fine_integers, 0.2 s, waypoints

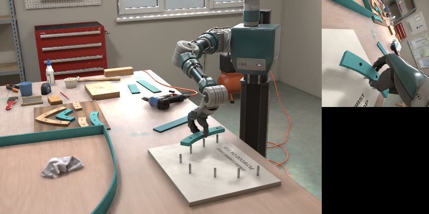R 549 -68 83, -29 8 -95, -39 -92 5, 30, tips 14 23 124, 24 68 126, 7 68 125, -10 43 56, -22 42 51. Base. Camera 1893 429 684, -85 -42 -32, -43 90 -4
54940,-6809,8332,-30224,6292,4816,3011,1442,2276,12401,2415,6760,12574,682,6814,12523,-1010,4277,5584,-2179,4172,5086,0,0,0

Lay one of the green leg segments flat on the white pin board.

54935,-6826,8336,-30229,6290,4817,1556,1842,4976,11601,2179,5404,12148,598,5409,12016,-1048,4229,5561,-2136,4172,5075,3,3,4
